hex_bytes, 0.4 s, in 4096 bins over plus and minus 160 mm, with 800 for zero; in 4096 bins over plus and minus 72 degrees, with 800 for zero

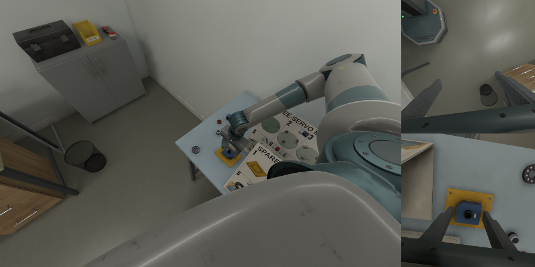R 153 737 358, 0 100 0, -67 0 74, 70. L -654 348 77, 0 100 0, -90 0 -43, 128. Base. Head -25 57. Camera 781, 0 84 54, 100 0 0

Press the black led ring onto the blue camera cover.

A7AB236D68008008007498027FC7FD800800800000800800800800800
